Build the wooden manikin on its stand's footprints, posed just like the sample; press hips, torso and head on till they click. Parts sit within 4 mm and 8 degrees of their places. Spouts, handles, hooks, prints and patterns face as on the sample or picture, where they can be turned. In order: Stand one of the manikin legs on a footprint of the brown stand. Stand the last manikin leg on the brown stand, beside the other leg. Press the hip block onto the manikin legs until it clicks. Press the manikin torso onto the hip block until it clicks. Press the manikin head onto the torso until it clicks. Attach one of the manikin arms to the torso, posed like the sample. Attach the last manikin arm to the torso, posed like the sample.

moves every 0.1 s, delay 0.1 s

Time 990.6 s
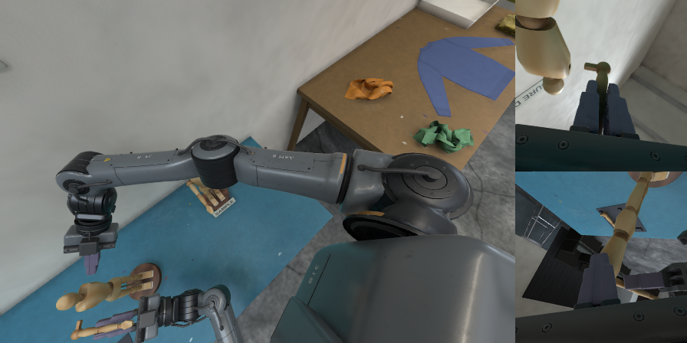C567 R388638236476560424584552514000e479586293 L402638205413454486517499401012e504651154

L501501505501500500500e508500509
hold
hold
hold
R500500496 L499499503
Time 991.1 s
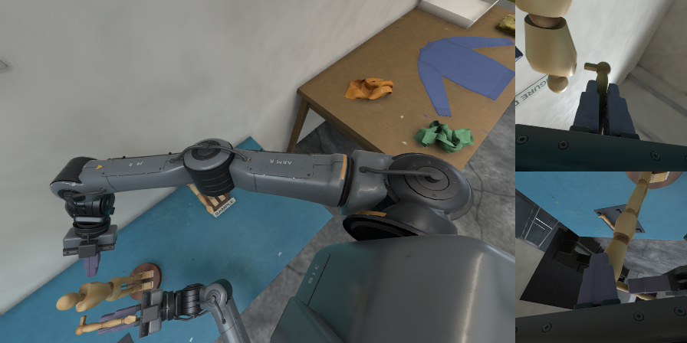C567 R387640235477561424585551515000e477583288 L403638207413454485517500401012e507651159

R501500492 L499499505
R502500492 L500500505501500500500
R501500495 L500500505
R501500496 L500500505
L499500504500501500500
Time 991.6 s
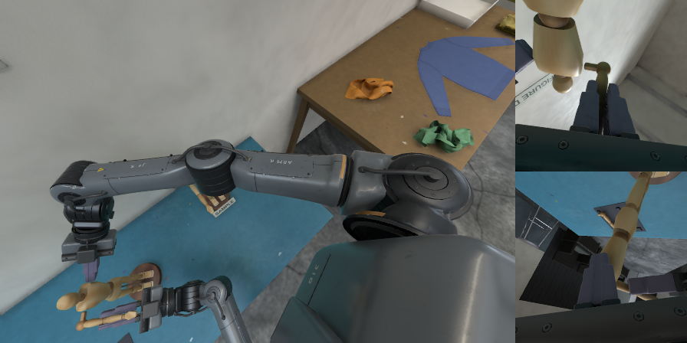C567 R388640231477561424585551515000e478584289 L403638210413454484517501401012e507651161

R500500498 L499500504500504500500
R501499496499499500500 L499500505500507500500
L499500507
L499500508
hold
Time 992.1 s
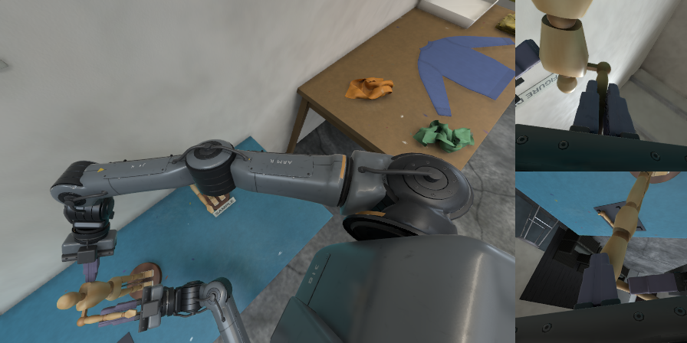C567 R388640232477561424585551515000e478584289 L402638211412454488513501401012e506651159

L500500506
hold
hold
hold
R501499494 L500500506499502500500
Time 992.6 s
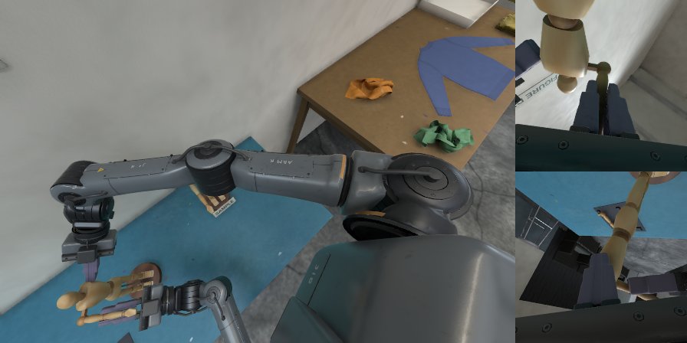C567 R388640232477561424585551515000e478584289 L402638211412454487514501401012e506651160

L500501506499501500500
R501499493 L500501509
L499500512500504500500
R502499493 L498500514
L498500515
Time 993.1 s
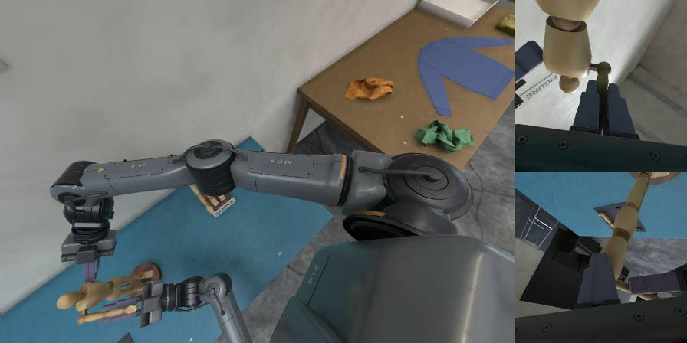C567 R388640232477561424585551515000e478584289 L402638212413453485516501401012e506651163

hold
hold
hold
L500501506
R502499492
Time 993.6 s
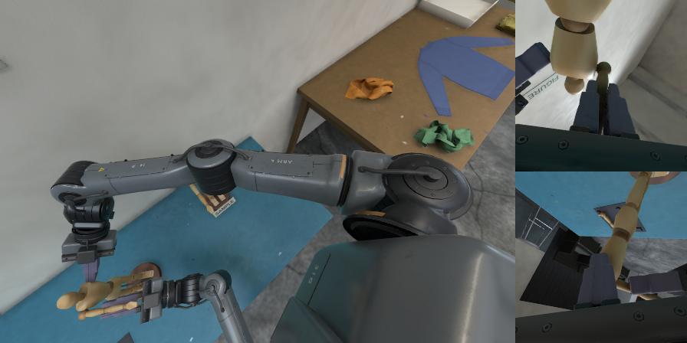C567 R388640232477561424585551515000e478585289 L402638214413453485516501401012e505652165

R502499491 L500501508500507500500
R502498490 L500501510500509500500
R502498490498498500500 L500500510499508499500
hold
hold
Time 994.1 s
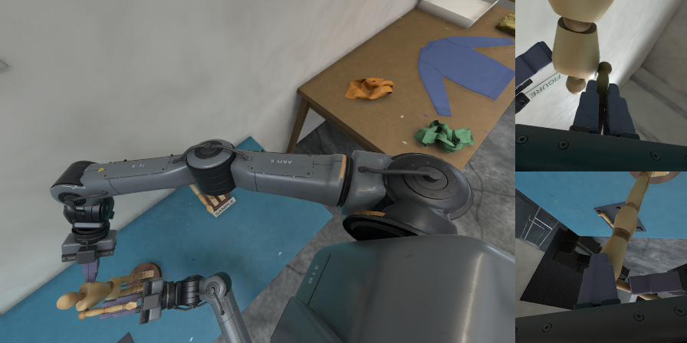C567 R388640232477561424585551515000e478584289 L402638214412453488513501401012e505652163

hold
L500501509
hold
R502498491 L500501508
R501499495499499500500 L500501505500503500500
R500500500500500500500 L499500501500500500514
R500500501 L499500501
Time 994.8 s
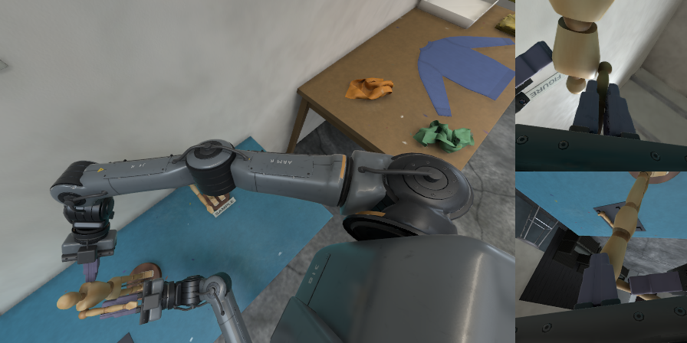C567 R388640232477561424585551515000e478584289 L402638214413453488513502401012e505652163

R500500501
L500500500
hold
hold
hold
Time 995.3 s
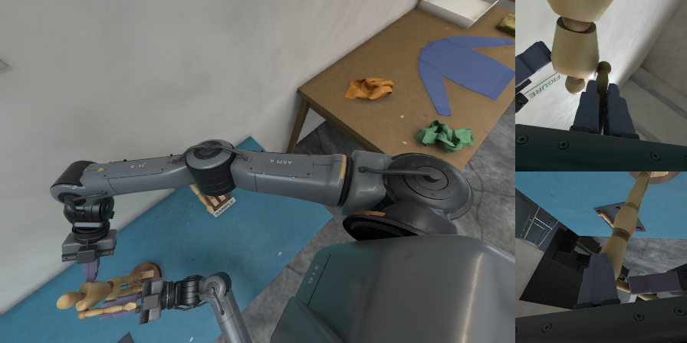C567 R388640232477561424585551515000e478584289 L402638214413453488513502401012e505652163

hold
hold
R500499503 L503502500
R500498506 L506504501
R499493510501500502500 L510507502500500499500
